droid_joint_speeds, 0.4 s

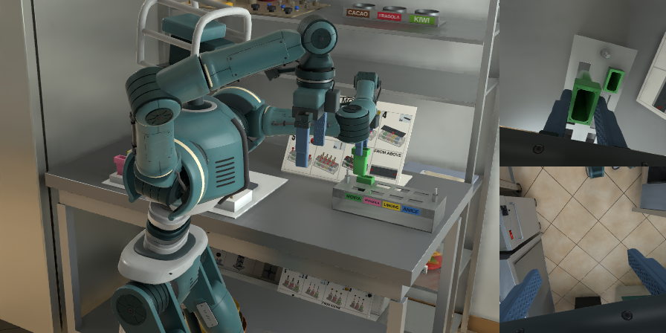R joints -16 141 43 82 -41 108 -153, 387 -294 492, 0 0 -100, 0 100 0, 110. L joints 93 -1 83 99 86 97 72, 337 540 203, 1 0 -100, 17 99 0, 29. Torso joints 420. Base. Camera 680 -1477 930, -30 88 -36, 94 33 2

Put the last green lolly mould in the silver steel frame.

[0.00, 0.00, 0.00, 0.00, 0.00, 0.00, 0.00, 0.00, -0.15, -0.01, 0.17, 0.04, 0.18, -0.14, -0.01, 0.79, 0.000, 0.000, 0.000, 0.000]
